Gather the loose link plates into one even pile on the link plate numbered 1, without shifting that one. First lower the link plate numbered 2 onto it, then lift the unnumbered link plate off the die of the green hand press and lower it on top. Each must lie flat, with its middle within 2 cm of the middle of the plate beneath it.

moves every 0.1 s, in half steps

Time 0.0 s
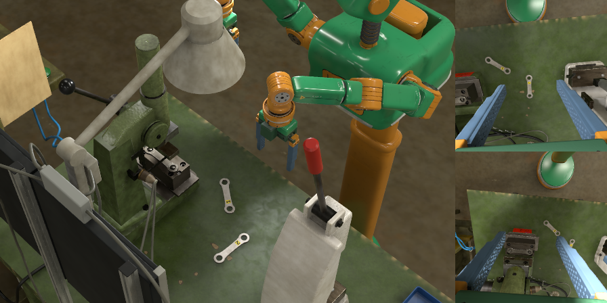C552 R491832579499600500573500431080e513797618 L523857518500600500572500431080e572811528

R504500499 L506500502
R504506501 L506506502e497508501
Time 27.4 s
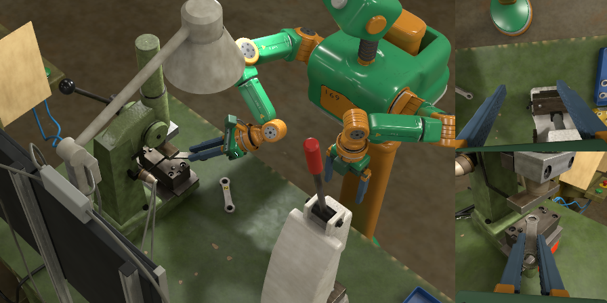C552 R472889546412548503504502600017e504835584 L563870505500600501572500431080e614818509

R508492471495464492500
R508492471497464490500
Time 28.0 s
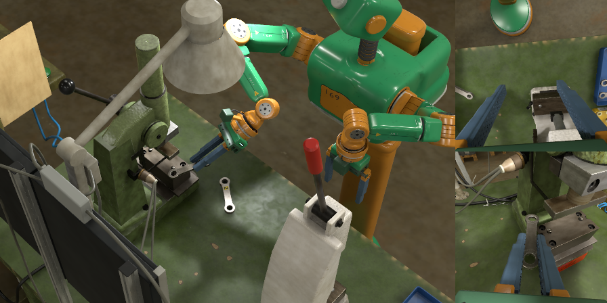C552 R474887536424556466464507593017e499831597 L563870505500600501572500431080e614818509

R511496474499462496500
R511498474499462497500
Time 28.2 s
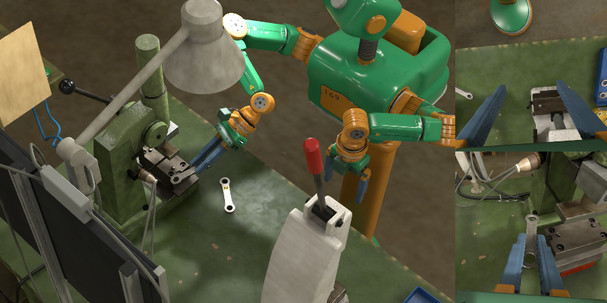C552 R475886533431557456451507587017e498832602 L563870505500600501572500431080e614818509

R513500477500464500500
R514502478499462502500
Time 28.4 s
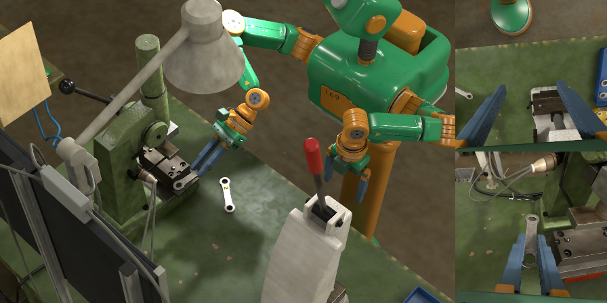C552 R476886530437557447440507579017e497833606 L563870505500600501572500431080e614818509

R516504480501462504500e486526533
R517508483500462506500e486532533
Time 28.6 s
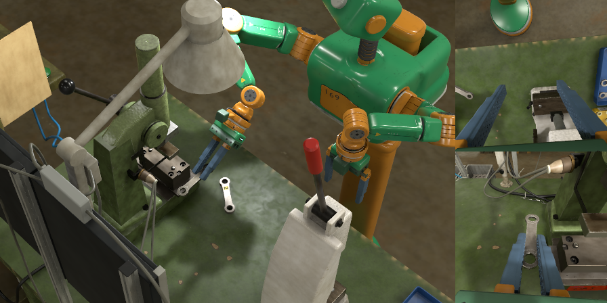C552 R478887527445557439429506570017e495835609 L563870505500600501572500431080e614818509

R517508483499464508500e487534529
R516510485496464511500e491530524
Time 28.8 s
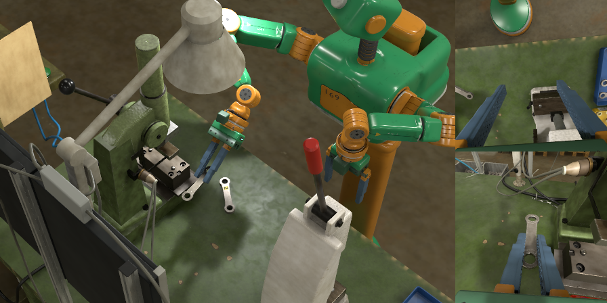C552 R479888525452555432420504560017e494838613 L563870505500600501572500431080e614818509

R517512487495464513500
R521514488495466513500
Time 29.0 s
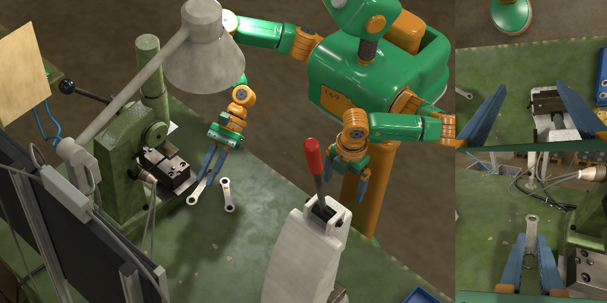C552 R481889524459551425412500548017e493841615 L563870505500600501572500431080e614818509

R522514491493466514500
R521516495491466514500
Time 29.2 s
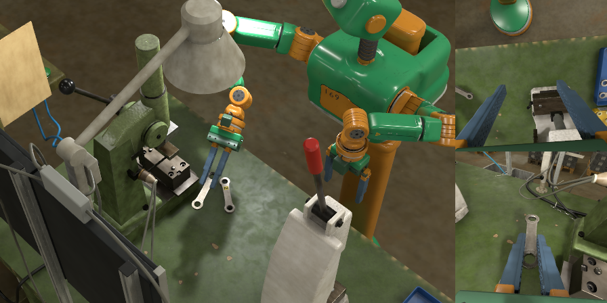C552 R483891522466547419407496537017e493844618 L563870505500600501572500431080e614818509

R525518502490466511500
R529520508490466509500
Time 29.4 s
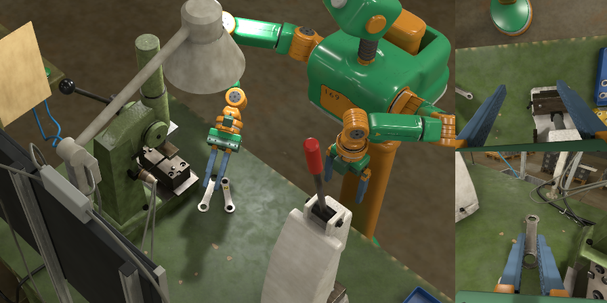C552 R486893522475543413403493525017e492848621 L563870505500600501572500431080e614818509

R536520517491464507500
R543522528492462505500
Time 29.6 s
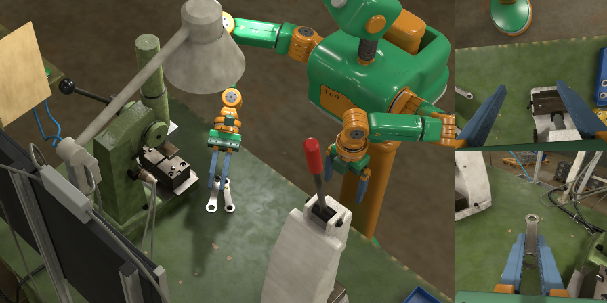C552 R489895524485540409401491512017e493852625 L563870505500600501572500431080e614818509

R550524544496462501500
R556528558499462497500
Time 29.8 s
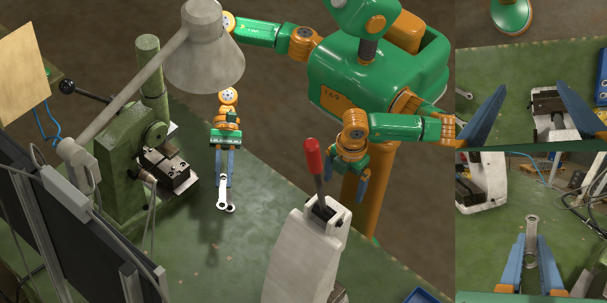C552 R494898528498538407401490498017e494855631 L563870505500600501572500431080e614818509

R561528573503464492500
R564528583506468489500
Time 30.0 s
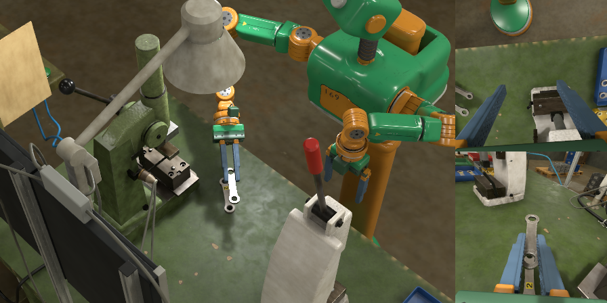C552 R500901536511539408401492485017e497857638 L563870505500600501572500431080e614818509

R558524576509474488500
R545516559508482490500
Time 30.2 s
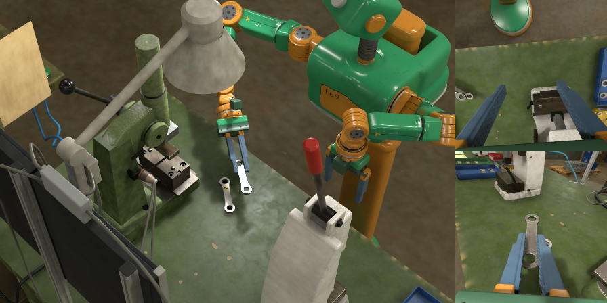C552 R506904545521541411403497475017e501857644 L563870505500600501572500431080e614818509

R528510535506488494500
R514504516
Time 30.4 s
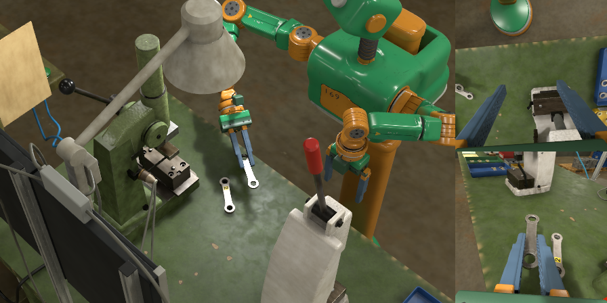C552 R510905550526542413404499471017e503857646 L563870505500600501572500431080e614818509

hold
hold
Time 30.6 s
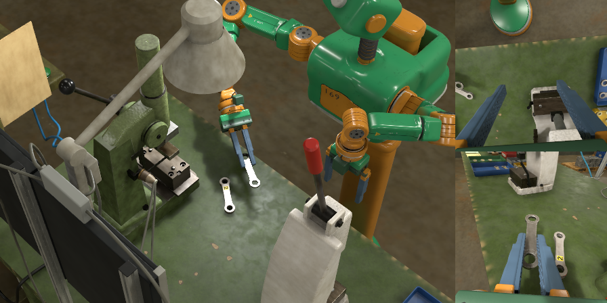C552 R510906550527543414405500470017e503857646 L563870505500600501572500431080e614818509

hold
hold
hold
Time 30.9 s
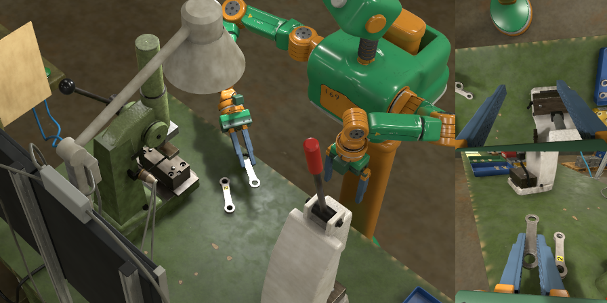C552 R510906550527543414405500470017e503857646 L563870505500600501572500431080e614818509

R503498497
R502498494
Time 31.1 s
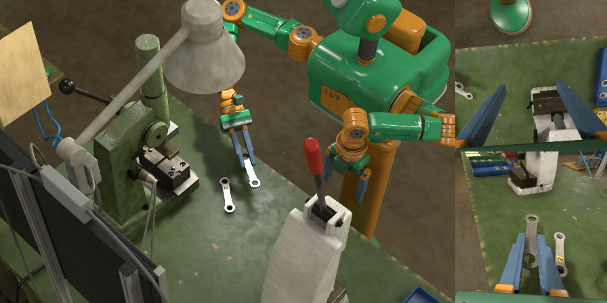C552 R510906549527543414405500470017e503857646 L563870505500600501572500431080e614818509

hold
R502498501
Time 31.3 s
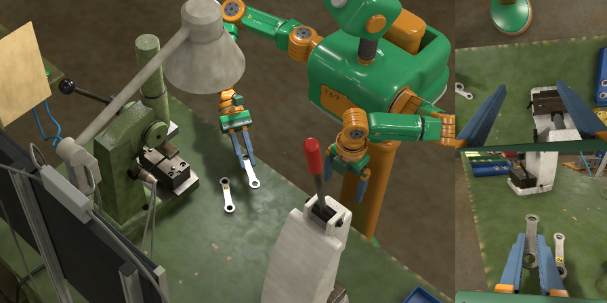C552 R510906549527543414405500470017e502857646 L563870505500600501572500431080e614818509

hold
R502498501
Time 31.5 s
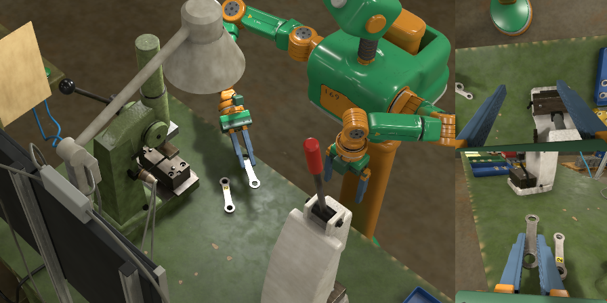C552 R510906549527543414405500470017e503857646 L563870505500600501572500431080e614818509

R489508494498504499500
R472520484500508500500
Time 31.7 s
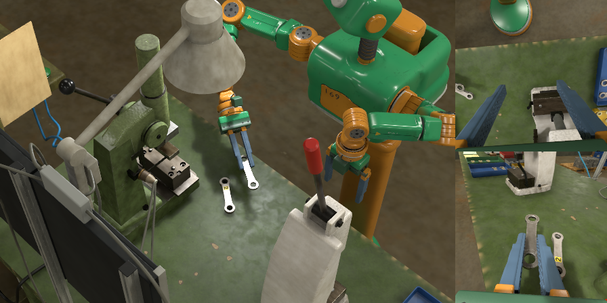C552 R508907548526542413404500472017e502857645 L563870505500600501572500431080e614818509

R452530474499514502500
R441538468499516502500
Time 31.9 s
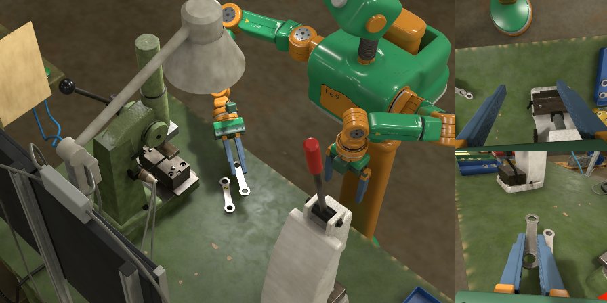C552 R502910545521542412403500476017e500858642 L563870505500600501572500431080e614818509

R447542475500514500500
R464542483502512501500
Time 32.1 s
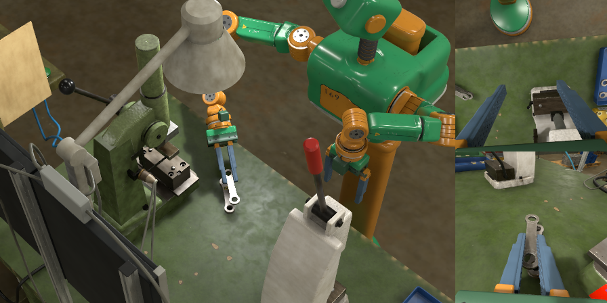C552 R497915542518542411402501481017e498861637 L563870505500600501572500431080e614818509

R482532491501508503500
R496524499
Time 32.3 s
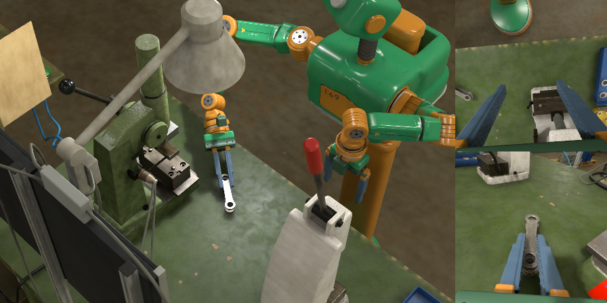C552 R495918541516542411401500483017e497863636 L563870505500600501572500431080e614818509

R501514503
R502504501
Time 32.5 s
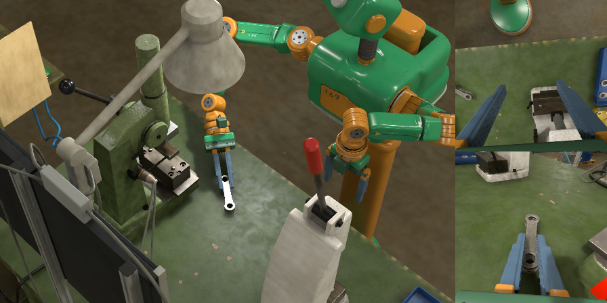C552 R495919541515542411401500483017e497864635 L563870505500600501572500431080e614818509

hold
hold
R502498501
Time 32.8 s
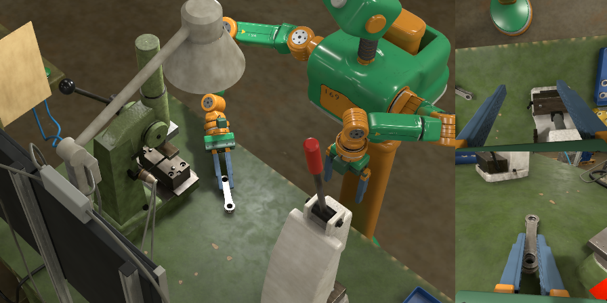C552 R495919541515542411401500483017e497864635 L563870505500600501572500431080e614818509

R502496501500500500525
hold
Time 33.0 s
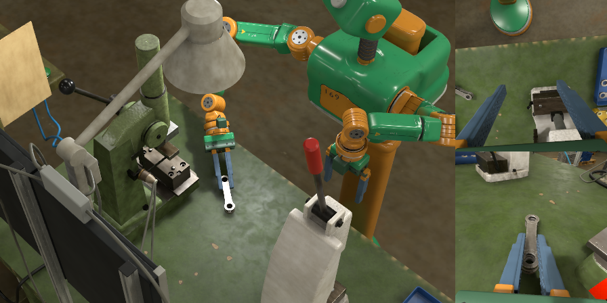C552 R495919541515542411401500483027e497864635 L563870505500600501572500431080e614818509

hold
hold
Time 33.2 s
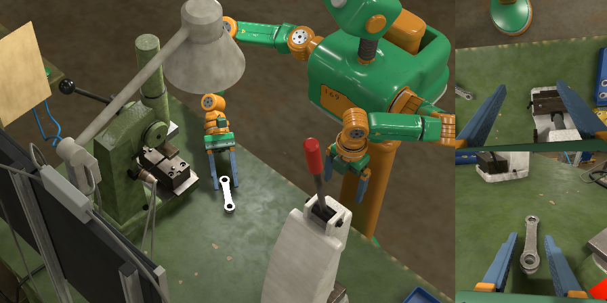C552 R495919541515542411401500483042e497864635 L563870505500600501572500431080e614818509

R502498501
R504484501
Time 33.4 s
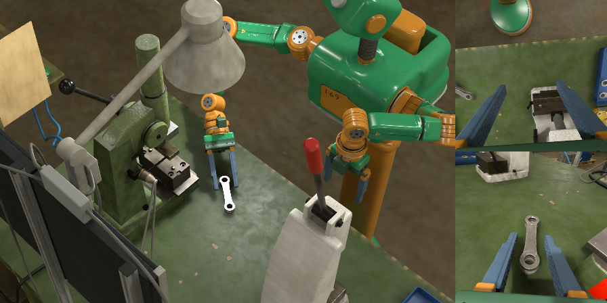C552 R495919541515542411401500483042e497864635 L563870505500600501572500431080e614818509

R503466503500500500513
R502448507
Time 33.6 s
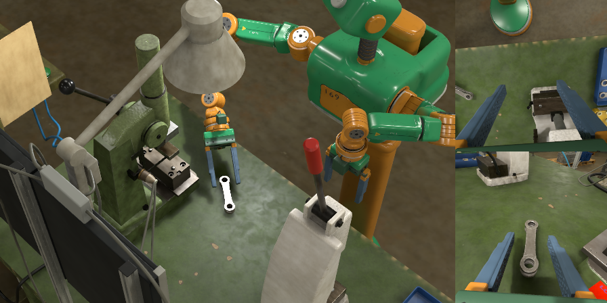C552 R495914542515543411401500483055e497862636 L563870505500600501572500431080e614818509

R501434509498500499520
R501428515
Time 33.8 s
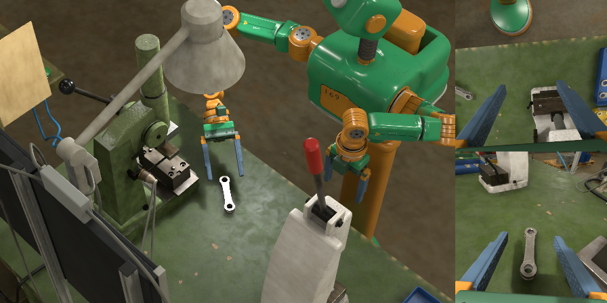C552 R495907543515542411401500483072e498858639 L563870505500600501572500431080e614818509

R501432520498498499508
R500446517
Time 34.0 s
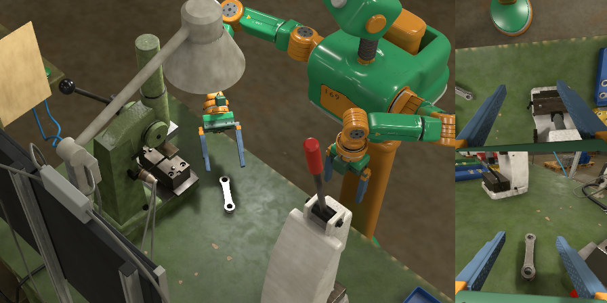C552 R494900545515542411401500483080e500856643 L563870505500600501572500431080e614818509

R500462513500500500500
R502478507
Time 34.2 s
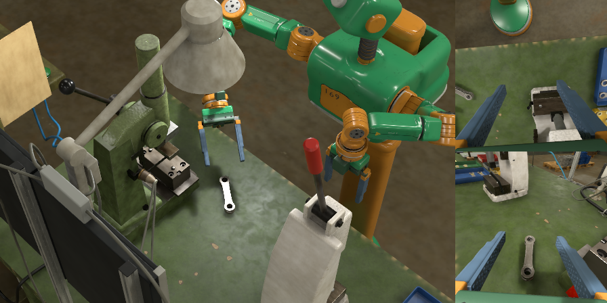C552 R494897546515542411401500483080e502856645 L563870505500600501572500431080e614818509

hold
hold
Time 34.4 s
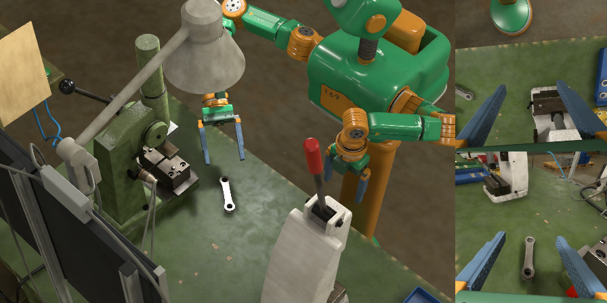C552 R494897546515542411401500483080e502856646 L563870505500600501572500431080e614818509

hold
hold
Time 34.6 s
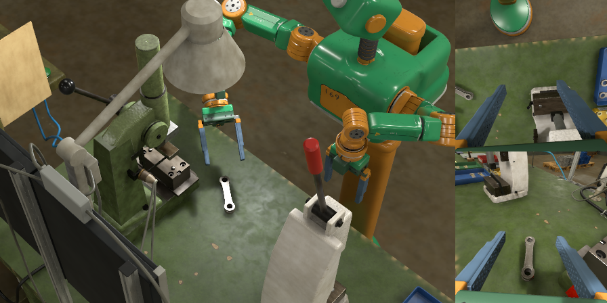C552 R494897546515542411401500483080e502856646 L563870505500600501572500431080e614818509

hold
hold
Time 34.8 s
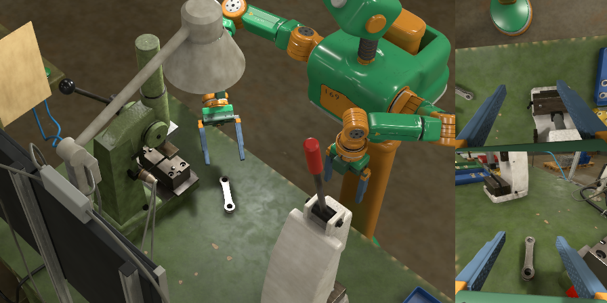C552 R494897546515542411401500483080e502856646 L563870505500600501572500431080e614818509

hold
hold
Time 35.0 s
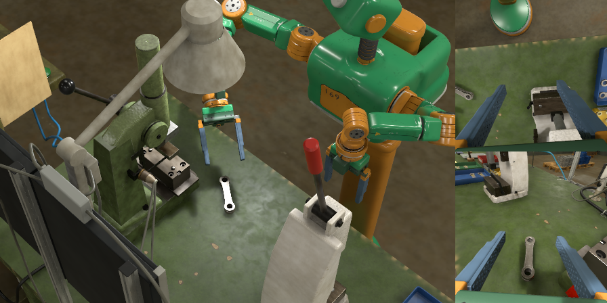C552 R494897546515542411401500483080e502856646 L563870505500600501572500431080e614818509

hold
hold
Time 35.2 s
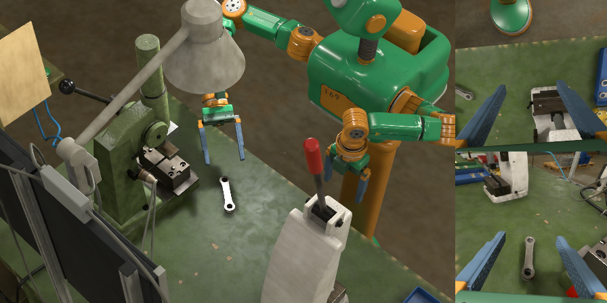C552 R494897546515542411401500483080e502856646 L563870505500600501572500431080e614818509

done
